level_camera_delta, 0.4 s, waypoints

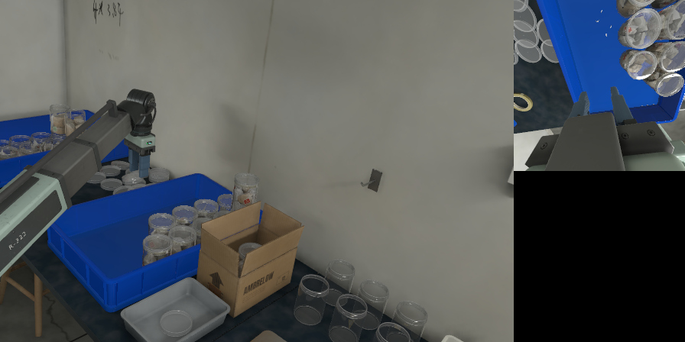R -283 617 1272, 0 100 0, 73 0 -68, 42. Camera 852, 6 41 91, 99 -14 0

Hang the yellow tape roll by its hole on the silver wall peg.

R364515571500500500500
